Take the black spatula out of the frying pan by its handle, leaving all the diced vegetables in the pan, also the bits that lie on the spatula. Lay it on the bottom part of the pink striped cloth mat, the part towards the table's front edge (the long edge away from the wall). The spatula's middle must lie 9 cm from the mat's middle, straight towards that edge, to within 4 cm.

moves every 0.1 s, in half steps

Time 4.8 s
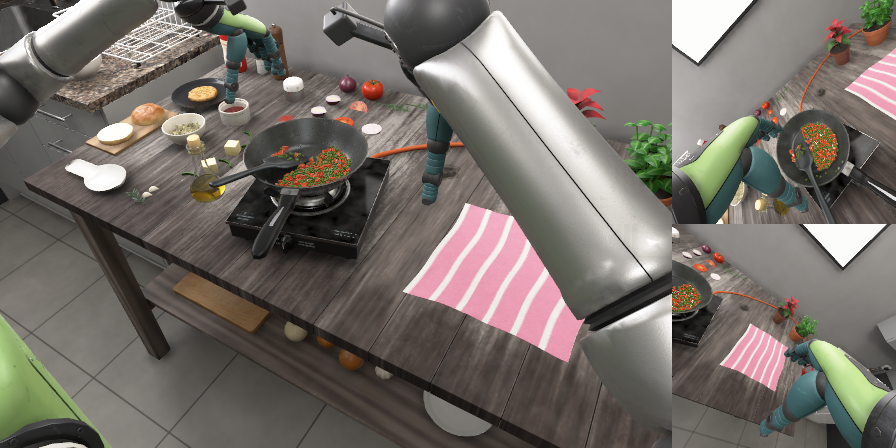C542 R528582362499600499561501579096t515488623i521606624m504606625r487607622l472604602e544565268 L461591442501600500439500421096t515512623i521394624m504394625r487393622l472396602e369581421

Lr500501500
L498502499500502500500t500494501i500506501m500506500r500506500l500504502
L496504498500506500500t500489501i500511501m500512500r500512500l500509504
L493512496498518499500t500488501i500512501m500512500r500512500
L487522491496534500500t500487500i500512500m500512500r500512500
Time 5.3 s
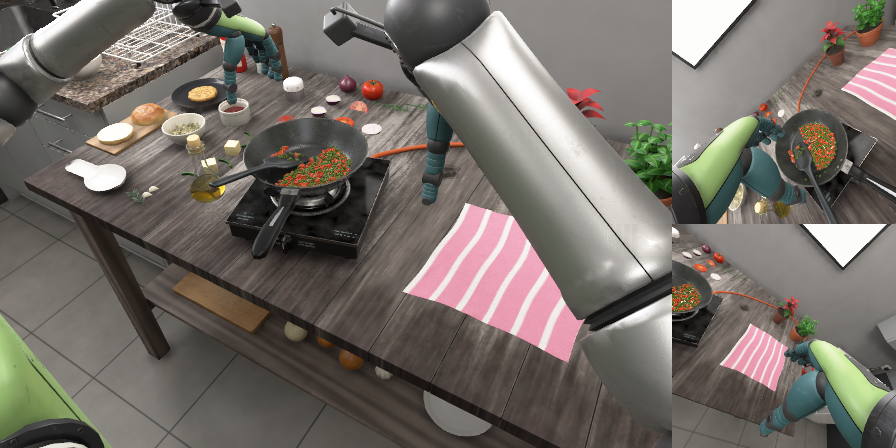C542 R528582362499600499561501579096t515488623i521606624m504606625r487607622l472604602e544565268 L460592442501600500434500425082t515502624i521405626m504404625r487404622l472403606e367582421

L480530490494546499500t500488500i500511500m500512500r500512500l501506503
L479532489494552499500t500488500i500511500m500512500r500512500l501510503
L477536488494556499500t500493500i500502500m500502500r500506500l501510502
L478536487494556499500t501477497i500511499m500505499r500504500l500508501
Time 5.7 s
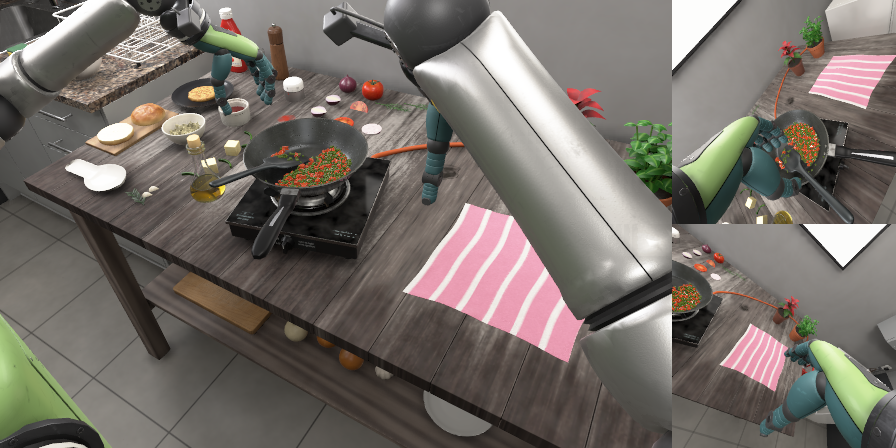C542 R528582362499600500561501579096t515488623i521606624m504606625r487607622l472604602e544565268 L456599439500600495411498454056t515488624i521417626m504417625r488418622l473414609e359589420

L478534487494556499500t500498500i500503500m500503500
L477534488494556499500t501486498i500510499m500508499
L478536487494556499500t499510501i500497500m500501500l500501500
L478540487494556499500
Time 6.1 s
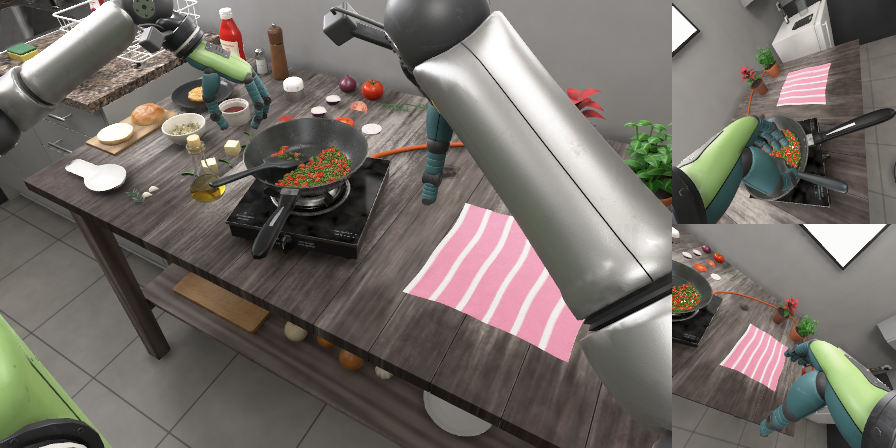C542 R528582362499600500561501579096t515488623i521606624m504606625r487607622l472604602e544565268 L451607436498600492400498495039t516477624i521425625m504422625r488419622l473417609e355594419

L478542487494554499500t499510501
L478548487494556499500e505518498
L479548487494554499500
L481546488496550500500
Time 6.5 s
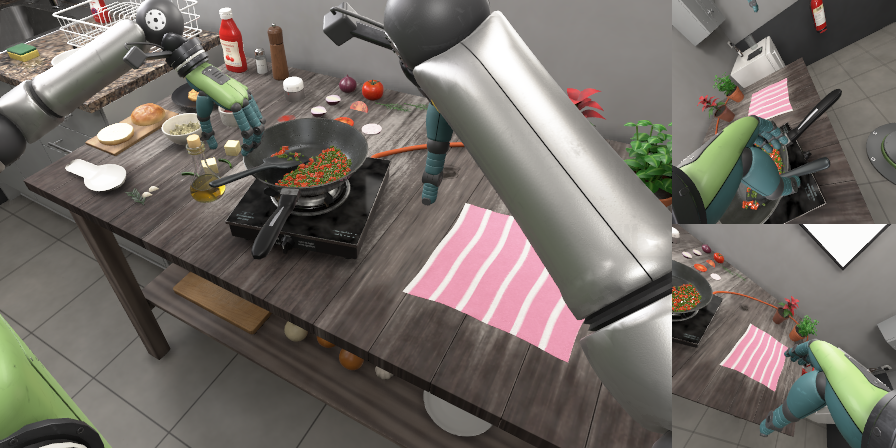C542 R528582362499600499561501579096t515488623i521606624m504606625r487607622l472604602e544565268 L446616433495599489406499535052t515486624i521420625m504420625r488419622l473417609e356599418

L487536491496536500500
L491520496497522501500
L496510500
hold
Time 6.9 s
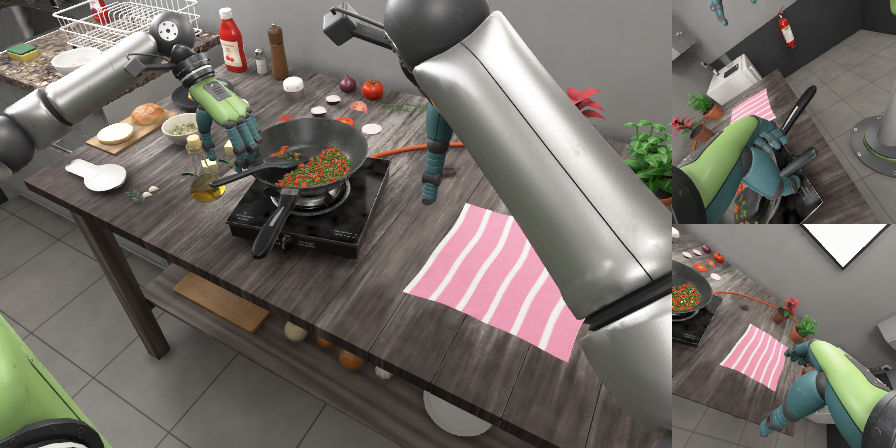C542 R528582362499600499561501579096t515488623i521606624m504606625r487607622l472604602e544565268 L444621432493599488415500552052t515487624i521420625m504420625r488419622l473417609e358602418

L500500500500500500500
hold
Lt500499500
L500504500499500502500t500494500i500505500m500504500r500505500l500505500
L498510499496500504500
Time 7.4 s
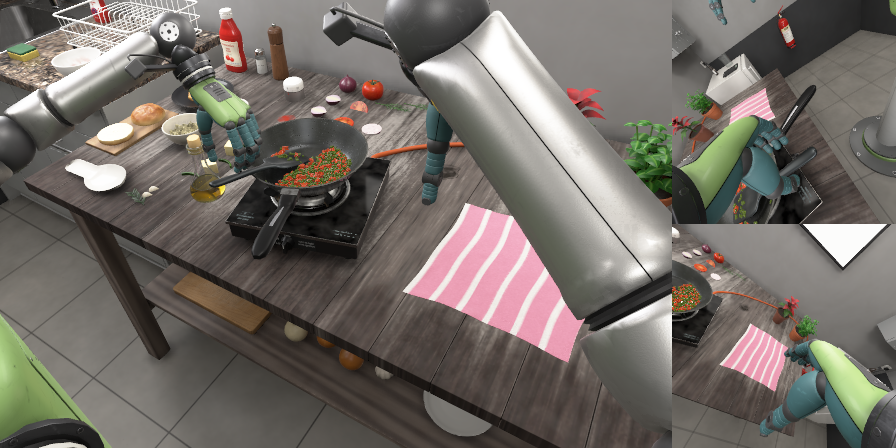C542 R528582362499600499561501579096t515488623i521606624m504606625r487607622l472604602e544565268 L444622432492599487415500552047t515484625i521422625m504422625r488422622l473420609e358602418

L499524497489500508500i500505500m500504500r500505500
L500538496481500511500t500496500i500505500m500504500r500505500l500504500
L497546496478500513500t500496500i500504500m500504501r500505500l500505500
L497548496478500516500t500496500i500504500m500504500r500505500
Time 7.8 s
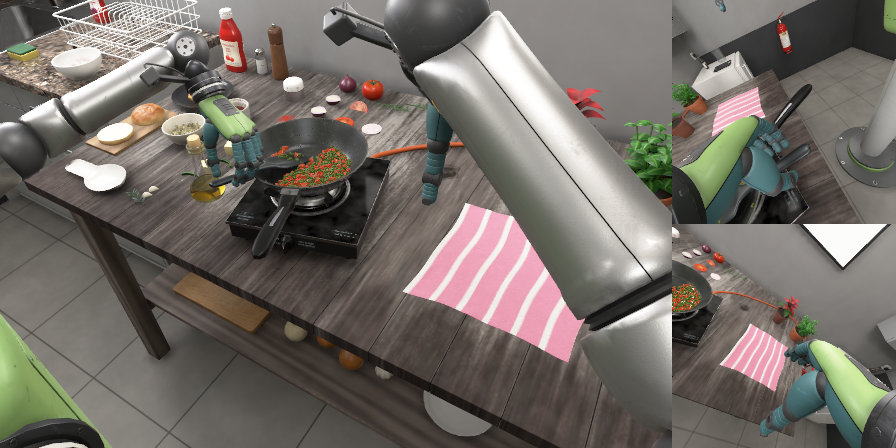C542 R528582362499600499561501579096t515488623i521606624m504606625r487607622l472604602e544565268 L443630431484595474415500553036t515479625i521428625m504427625r488428622l473426609e362605418

L497542496482500513500t500496500i500504500m500505500r500505500l500505500
L499528497487500507500t500495500i500504500m500505500r500505500l500505500
L498514499494500504500t500495500i500504500m500505500r500505500l500505500
Lt500495500i500504500m500505500r500505500l500505500
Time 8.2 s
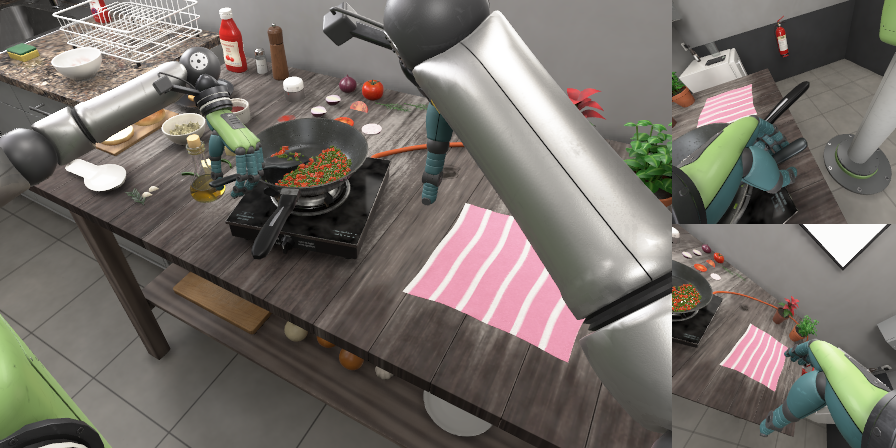C542 R528582362499600499561501579096t515488623i521606624m504606625r487607622l472604602e544565268 L443635430479592466415500553025t515473625i521433625m504433625r488434622l472432609e365608418

Lt500495500i500504500m500505500r500505500l500505500
Lt500495500i500504500m500505500r500505500l500505500
Lt500495500i500504500m500505500r500505500l500505500
Lt500495500i500505500m500505500r500505500l500505500
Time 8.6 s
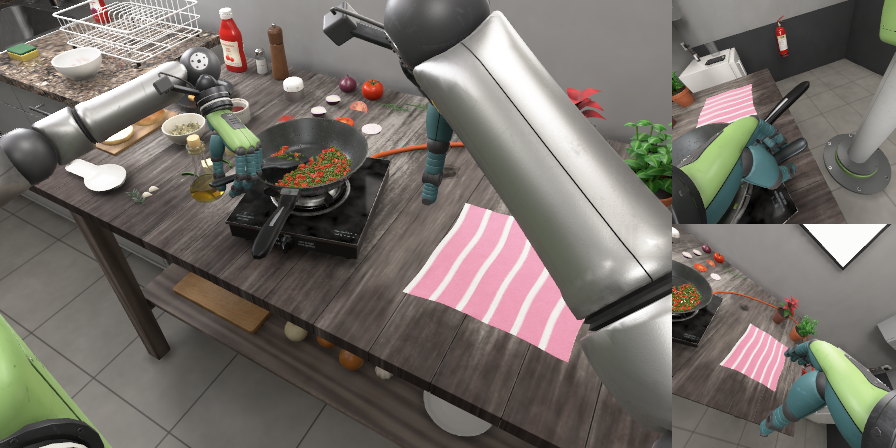C542 R528582362499600499561501579096t515488623i521606624m504606625r487607622l472604602e544565268 L443635430479592466415500553014t515467625i521438625m504439625r488440622l472438609e365608418

Lt500495500i500505500m500505500r500505500l500505500
Lt500495500i500505500m500505500r500505500l500506500
Lt500495500i500505500m500505500r500505500l500505500
Lt500495500i500505500m500505500r500505500l500505500
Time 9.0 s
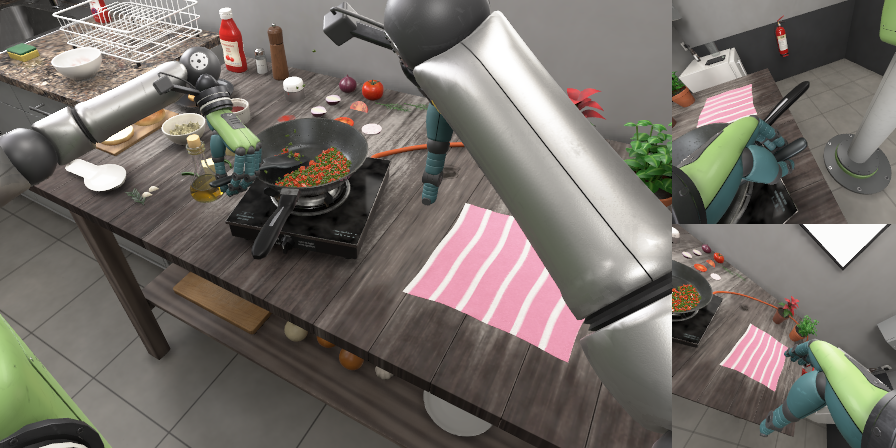C542 R528582362499600499561501579096t515488623i521606624m504606625r487607622l472604602e544565268 L443635430479592466415500553002t515462625i521444625m504445625r488447622l472444610e365608418

Lt500499500i500505500m500505500l501501500
Lt500497499i500503500m500501500r500503500l501502499
Lt500493497i500503498m500500499r500502500
Lt501487496i500504498m500500499l500501500
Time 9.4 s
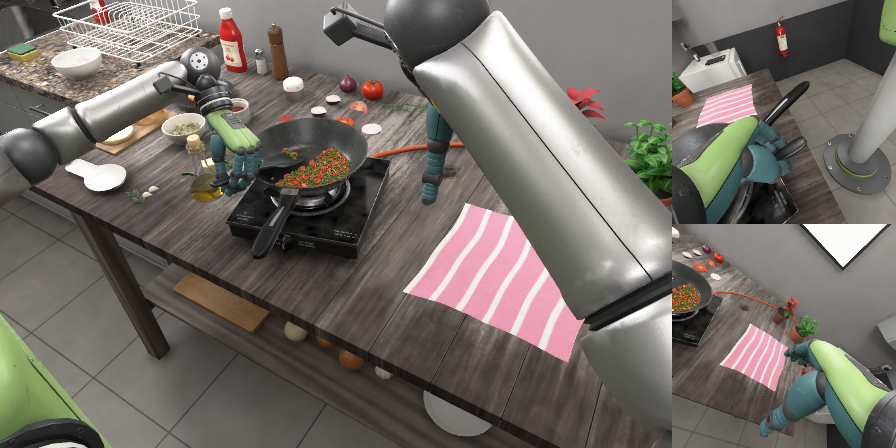C542 R528582362499600499561501579096t515488623i521606624m504606625r487607622l472604602e544565268 L443635430479592466415500553000t515460624i521446625m504448625r488450622l472445609e365608418

Lt501487496i500505498m500501499
Lt501490497
Lt500492497i499506497l501503499
Li499507497
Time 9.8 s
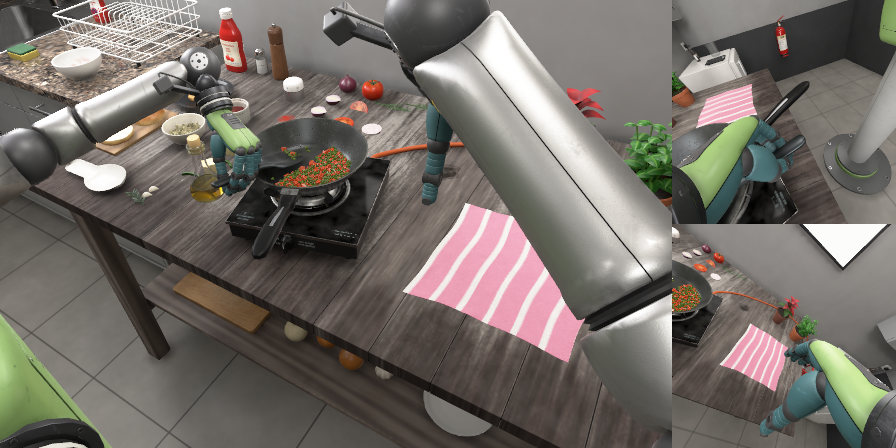C542 R528582362499600499561501579096t515488623i521606624m504606625r487607622l472604602e544565268 L443635430479592466415500553000t516457624i521446625m504448624r488451622l472445609e365608418

hold
hold
hold
hold
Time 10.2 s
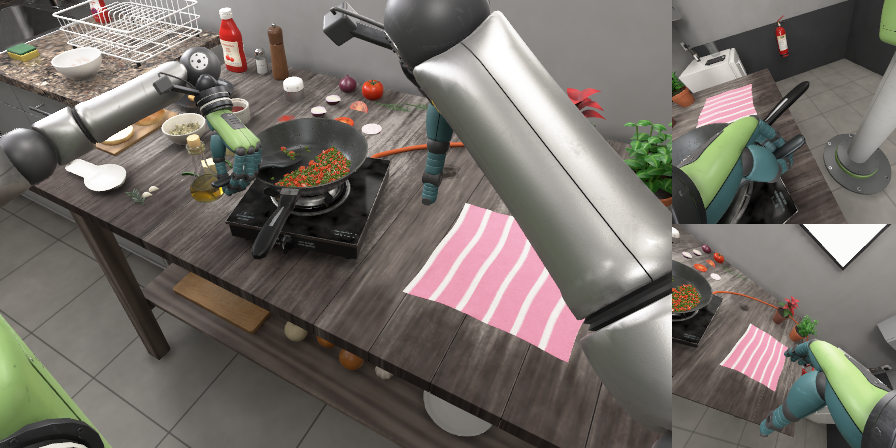C542 R528582362499600499561501579096t515488623i521606624m504606625r487607622l472604602e544565268 L443635430479592466415500553000t515457623i521446625m504448624r488451622l472446609e365608418

hold
hold
hold
hold
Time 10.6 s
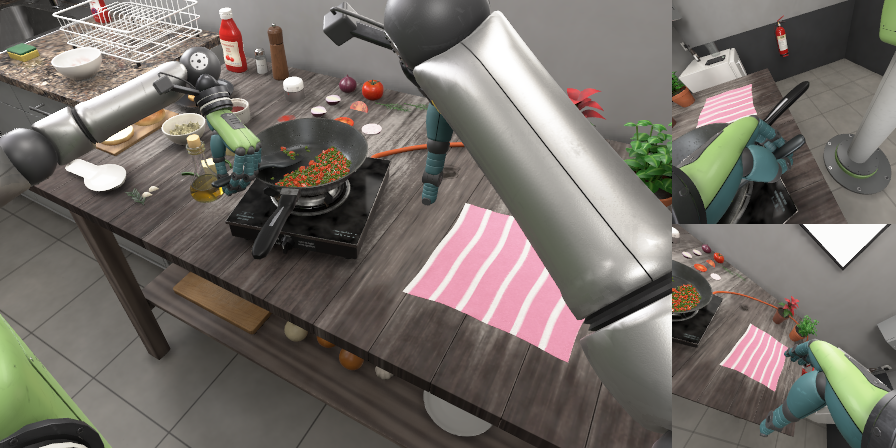C542 R528582362499600499561501579096t515488623i521606624m504606625r487607622l472604602e544565268 L443635430479592466415500553000t515457623i521446625m504448624r488451622l472446609e365608418

hold
hold
Lt500495499i500505499l500501500
Lt500498500i500502500
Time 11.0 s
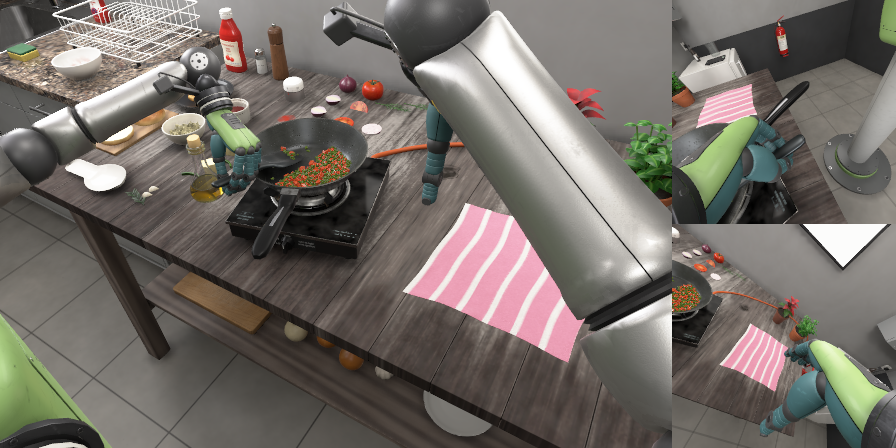C542 R528582362499600499561501579096t515488623i521606624m504606625r487607622l472604602e544565268 L443635430479592466415500553000t515458624i521446625m504448624r488451622l472446609e365608418

Lt500501500i500500499m500499500l500499500
Li500499499m500498500r500498500
Lt500501499i500498499m500497500r500497500l500498500
Lt500502499i500497500m500497500r500496500l500498500
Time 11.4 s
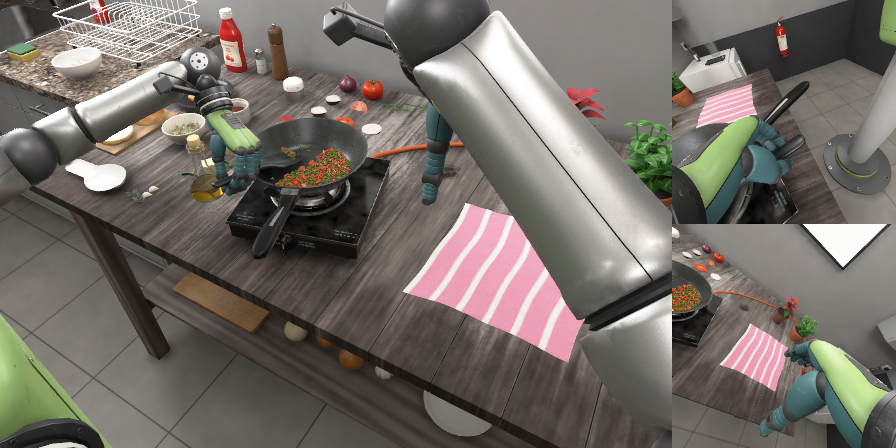C542 R528582362499600499561501579096t515488623i521606624m504606625r487607622l472604602e544565268 L443635430479592466415500553000t516459624i521444624m504446624r488448622l472444610e365608418

Lt500505500i500495501m500494501r500494500l500495500
Lt500510501i500492501m500490501r500491499l500491500
Lr500491500l500491500
Lt500507500r500491500
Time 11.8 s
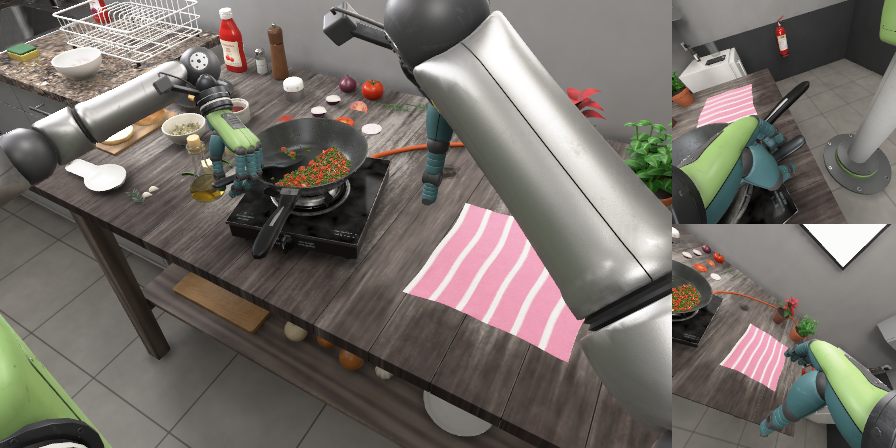C542 R528582362499600499561501579096t515488623i521606624m504606625r487607622l472604602e544565268 L443635430479592466415500553017t515469624i521436625m504437625r488439621l472435610e365608418

Lm500498500l501497500
Lt500502500
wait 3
L502498501
L502494501
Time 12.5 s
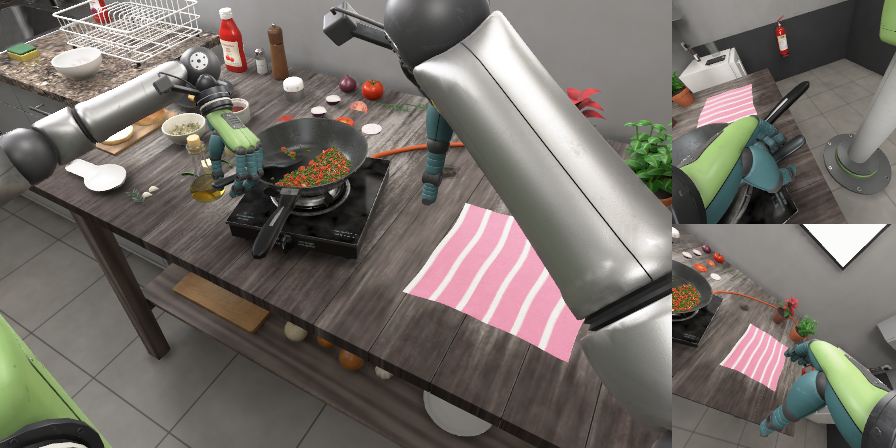C542 R528582362499600499561501579096t515488623i521606624m504606625r487607622l472604602e544565268 L443635430479592466415500553021t515471624i521436625m504436625r488434621l473433610e365607418

L504494502
L504494502
hold
hold
